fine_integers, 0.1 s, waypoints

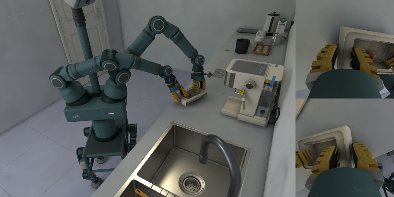R 140 555 849, 28 47 -84, 48 -82 -31, 32. L 60 692 852, 25 8 -96, 51 -86 6, 30. Camera 1173 344 1550, -83 0 -55, 4 100 -7
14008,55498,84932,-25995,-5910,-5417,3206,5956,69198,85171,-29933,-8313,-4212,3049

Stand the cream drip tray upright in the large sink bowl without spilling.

13943,55607,87473,-25846,-5917,-5495,2609,5983,69180,87610,-29979,-8286,-4269,2581
